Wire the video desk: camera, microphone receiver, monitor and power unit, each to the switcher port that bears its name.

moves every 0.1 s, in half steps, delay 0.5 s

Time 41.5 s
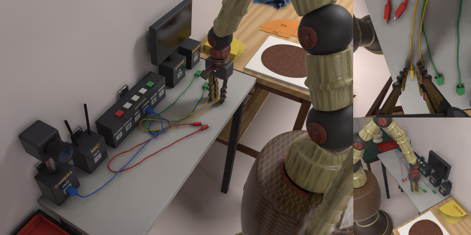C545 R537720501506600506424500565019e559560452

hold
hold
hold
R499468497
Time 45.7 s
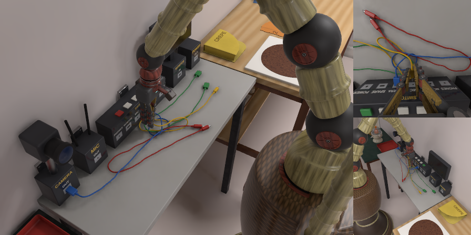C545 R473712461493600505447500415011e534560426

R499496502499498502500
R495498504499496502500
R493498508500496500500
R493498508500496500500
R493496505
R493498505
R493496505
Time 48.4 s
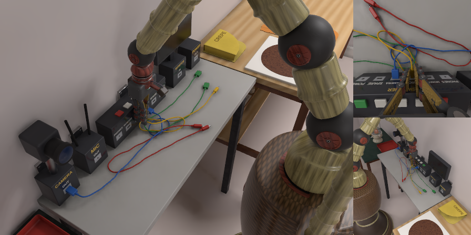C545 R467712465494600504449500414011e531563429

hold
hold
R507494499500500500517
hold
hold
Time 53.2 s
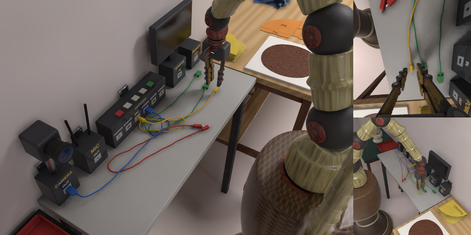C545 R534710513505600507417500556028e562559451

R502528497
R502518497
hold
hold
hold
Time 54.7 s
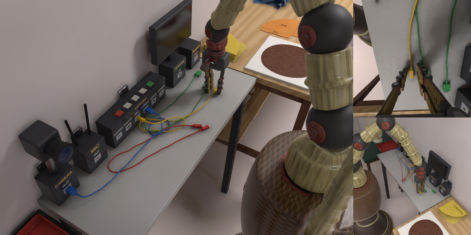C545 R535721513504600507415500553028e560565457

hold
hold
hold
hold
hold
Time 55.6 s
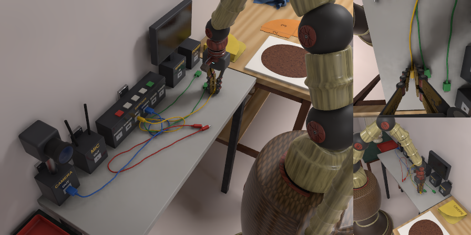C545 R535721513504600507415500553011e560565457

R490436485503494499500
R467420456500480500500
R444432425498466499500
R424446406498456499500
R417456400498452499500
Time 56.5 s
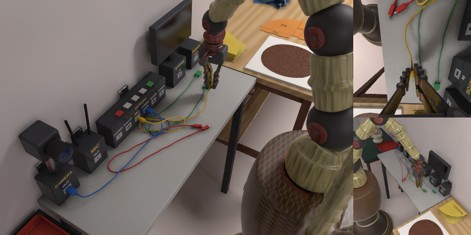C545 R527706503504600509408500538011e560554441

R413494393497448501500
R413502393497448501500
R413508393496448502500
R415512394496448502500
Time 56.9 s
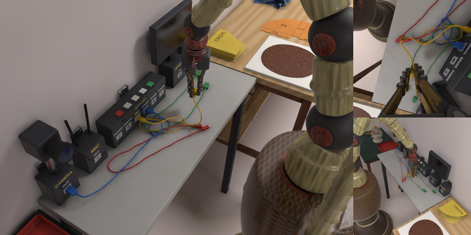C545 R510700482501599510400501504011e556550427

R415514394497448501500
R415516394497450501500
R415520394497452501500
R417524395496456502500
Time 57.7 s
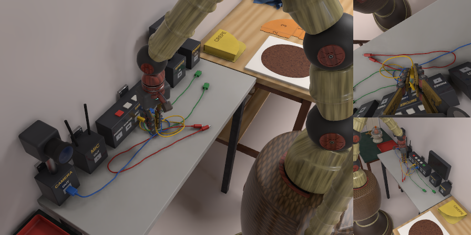C545 R474702439496600508422502437011e539553410

R440520475497488501500
R458512501
R478502510
R494498506
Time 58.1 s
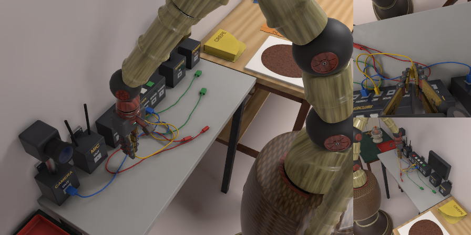C545 R457709419494600507441502419011e527560403

hold
hold
hold
hold
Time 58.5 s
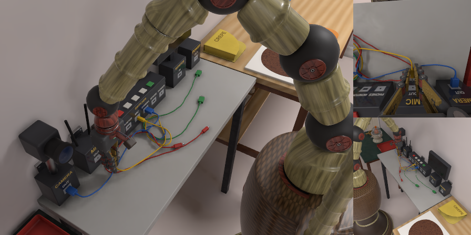C545 R446712414494600505447501415011e521565402

hold
hold
R503496502
R505496503
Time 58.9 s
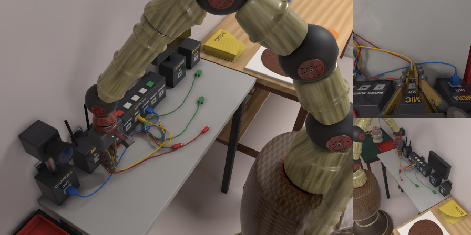C545 R445713414493600505447501415011e520566402

hold
hold
hold
hold
hold
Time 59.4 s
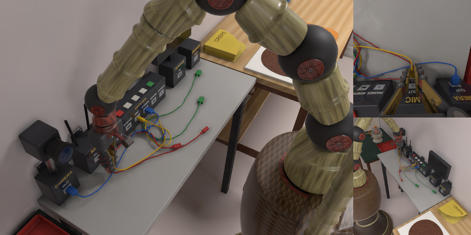C545 R445713415493600505447501415011e520565402

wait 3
R502496501
R498496503
R495496504
R495496504
R495494504
R494492506
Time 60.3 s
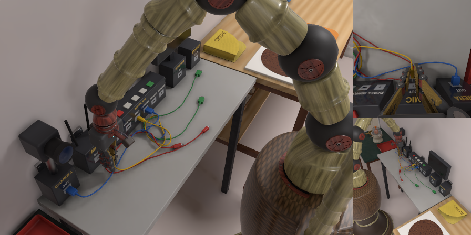C545 R446713415493600505447501415011e520565402

R493494505
R493496505
R492496507
R492496507
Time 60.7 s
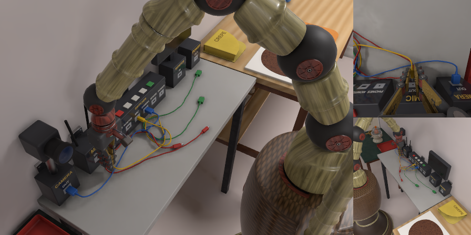C545 R444713416493600505447501415011e520566403

R492496507
R488496509501500503500
R485496510
R487498511
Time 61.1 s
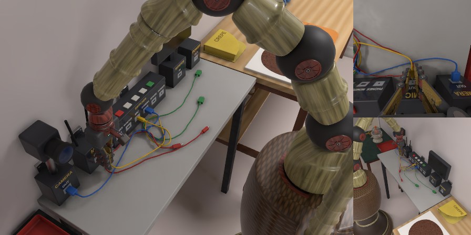C545 R442712417493600505447501415011e519567403

R488498509
R487498511
R483498513
R480498514
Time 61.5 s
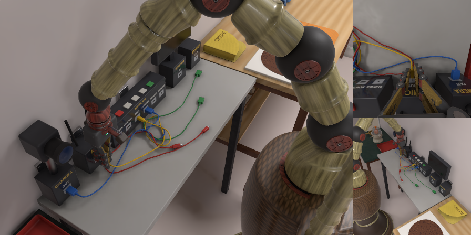C545 R441712418493600505448501415011e518568404

R480498514
R478498515
R502498501501500503500
hold
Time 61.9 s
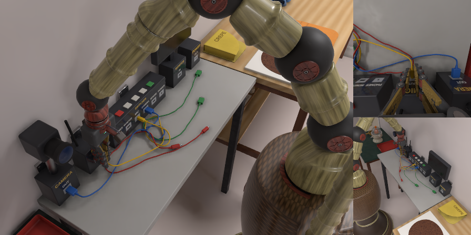C545 R439712418494600505448501415011e517569405

hold
hold
hold
hold
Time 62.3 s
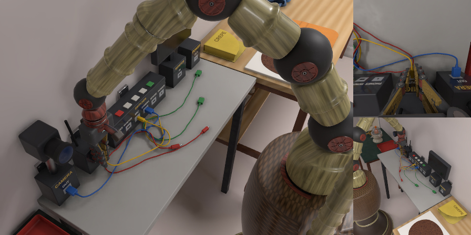C545 R439712419495600504448501415011e516570405

R504498500502500504500
R507498499
hold
R507496499
hold
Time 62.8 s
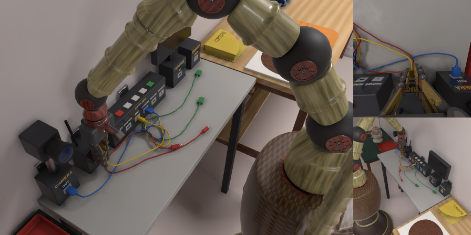C545 R439712419494600504448500415011e517569405

hold
R507496499500502500526
hold
hold
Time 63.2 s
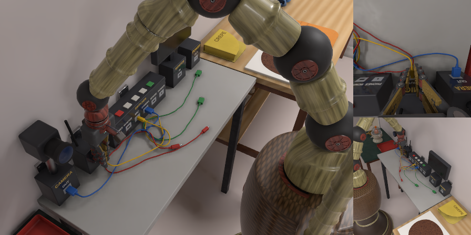C545 R439712419493600505448500415011e518568404

hold
R504496498500500500500
hold
hold
hold
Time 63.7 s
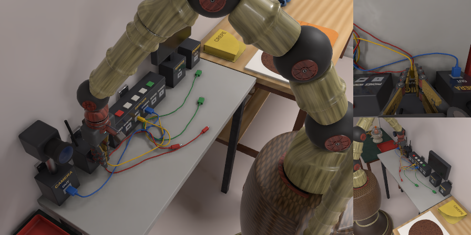C545 R439712419493600505448500415012e518568404

R512482500
R527460497500502500500
R551448511500508500500
R579458540500518500500
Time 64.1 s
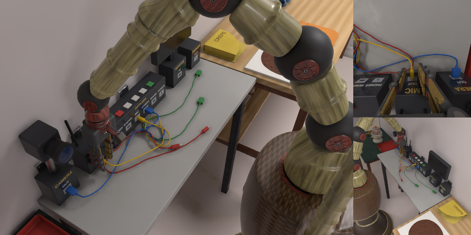C545 R440712418493600505448501415037e518568404

R598474570500526500500
R603486586500530500500
R598490590500530500500
R594492594501532498500
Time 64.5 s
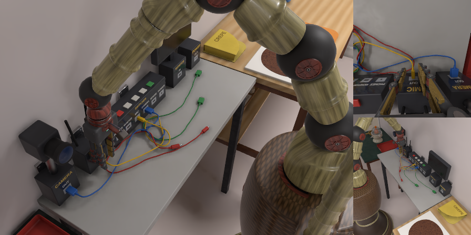C545 R443708418493600505447501415037e521565403

R587494598501534498500
R581496604501536498500
R576496610501538498500
R571498614501538498500
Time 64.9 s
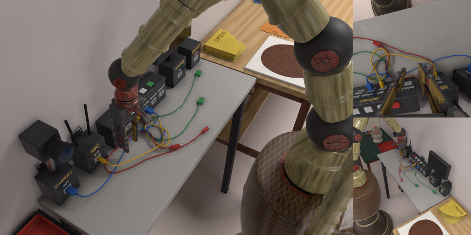C545 R464703434493600506431500428037e536556410

R567500616501538498500
R564500619503540499500
R560500621503540499500
R558500620501540498500
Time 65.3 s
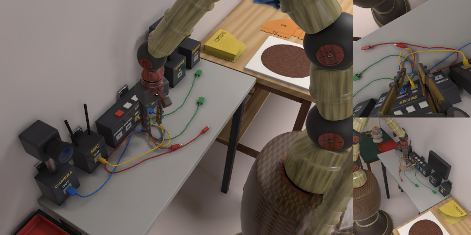C545 R479702452495600507417499444037e542554416

R555500621501540498500
R554502623503542499500
R554502623503542499500
R554502623503540499500
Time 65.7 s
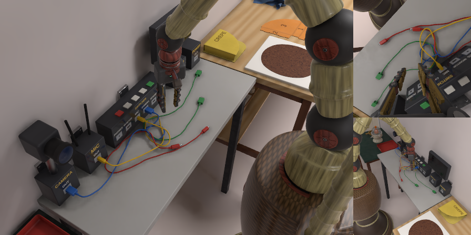C545 R493703479497600508404499472037e549555429

R555500621503540499500
R555500621503540499500
R550504614503536499500
R543512598503530499500
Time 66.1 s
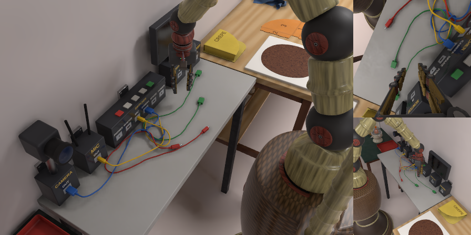C545 R505704503500600508400499501037e552559442

R532518578503520499500
R521522553503510499500
R509520528503504499500
R504510509
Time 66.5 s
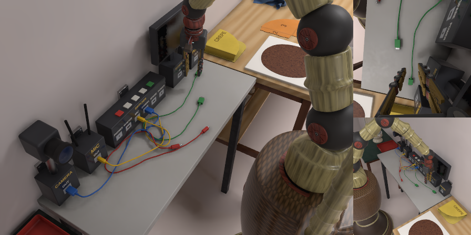C545 R516704527502600508404499528037e556565455

hold
hold
hold
hold
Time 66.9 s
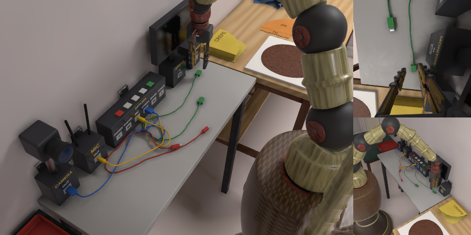C545 R520708539503600508407500537037e556571462

hold
hold
R499496497
R497496494
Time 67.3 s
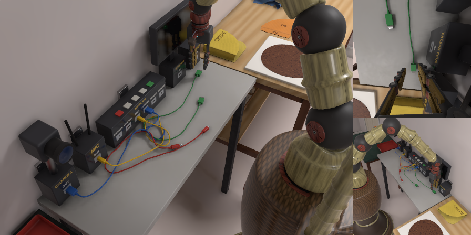C545 R521709540503600508407500537037e556572463

hold
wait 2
R500514500500502500500
R500532500
R500544500498502499500
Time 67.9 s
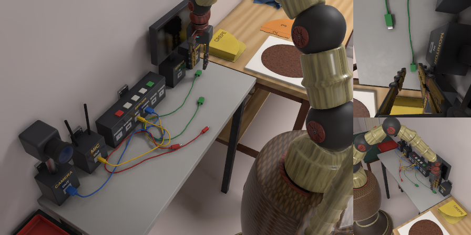C545 R520709540503600508407500537037e556572463

R500540500500502500500
R499528497
R500518496
hold
R502500497
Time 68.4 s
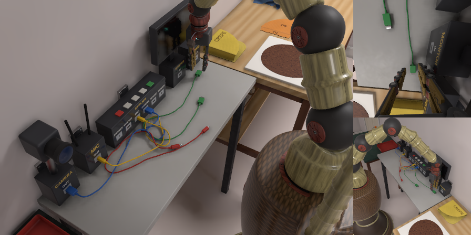C545 R520714540503600508408500538037e554576466

R501496498
hold
hold
R503496499500500500463
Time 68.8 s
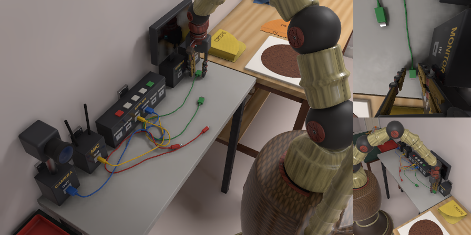C545 R520720540503600508408500539037e553578468

R505496498
hold
hold
hold
hold
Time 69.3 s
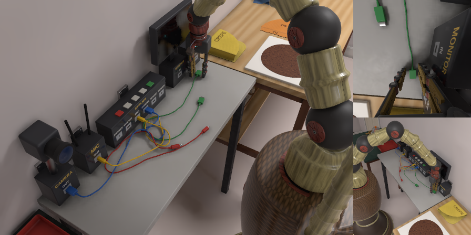C545 R520720540503600508408500539037e554578468

hold
hold
hold
hold
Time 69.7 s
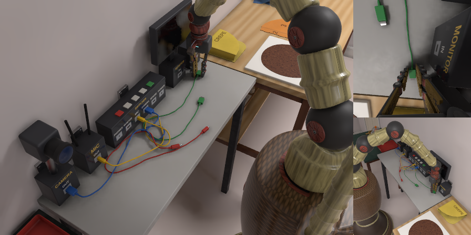C545 R520720540503600508408500539021e554578468

R502466497500498500500
R502438492500492500500
R505430480500470500500
R510448462500446500500
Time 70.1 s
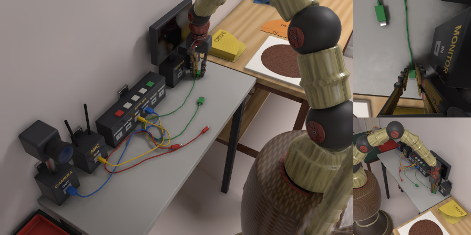C545 R520720540503600508408500539020e554578468

R509466457500434500500
R509478457500430500500
R506488457498430499500
R502492460498430499500
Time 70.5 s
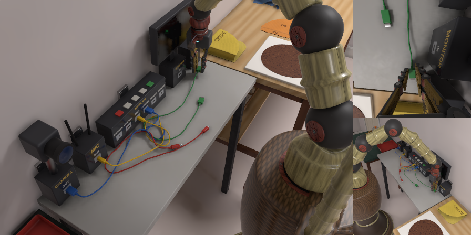C545 R521713540503600508406500535020e555575465

R497494461500430500500
R491500463500432500500
R483506470500432500500
R474512474497432501500
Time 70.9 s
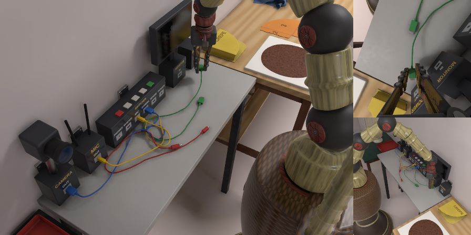C545 R522707530498600509401500483020e559566457

R466516483499440502500
R461516492500452500500
R461512503500470500500
R466506511
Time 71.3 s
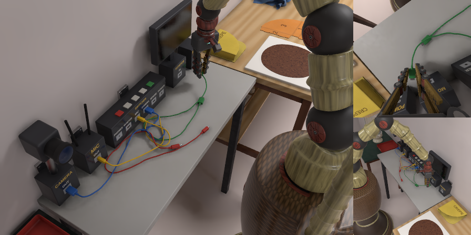C545 R521707524495600507421501439020e560564454

R479500509
R494498503502500501500
hold
R502496497
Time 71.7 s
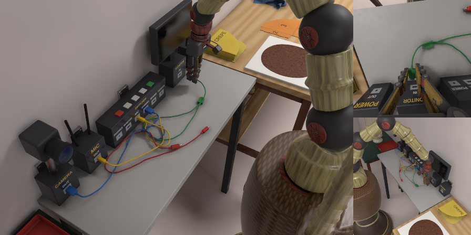C545 R514711522494600505445500417020e557566455

hold
hold
hold
hold
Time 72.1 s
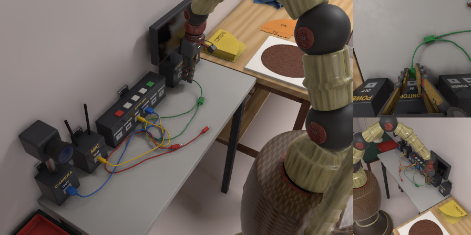C545 R510712524493600505447500415020e554569457

hold
hold
hold
hold
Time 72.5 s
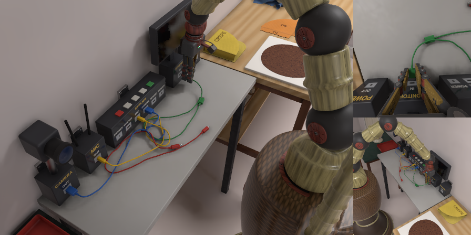C545 R510712524493600505447500415020e554569457

R498496499
R496496502
R494496506
R494496506
R494496503
R492496502
R489496503
R488496505
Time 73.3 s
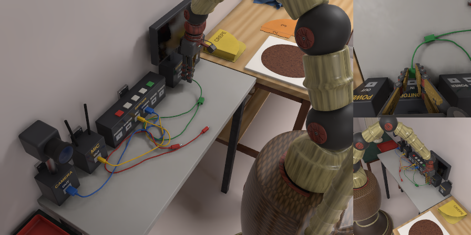C545 R509712525493600505447500415020e554569457

R488496505
R487496506
R483496509
R482498511
